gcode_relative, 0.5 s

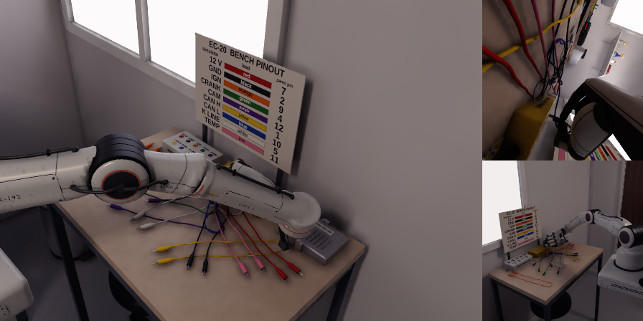R 781 -138 83, 76 58 -28, -60 80 2, 0, tips 23 53 155, 26 77 158, 10 65 88, -15 61 79, -32 60 72. Base. Camera 54 -709 778, 64 52 -57, 66 -75 6

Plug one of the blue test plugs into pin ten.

G91 G1 X0.4 Y1.2 Z-7.4
M100 (thumb) 0.2 6.0 -3.3
M100 (index) 1.4 -5.1 -3.4
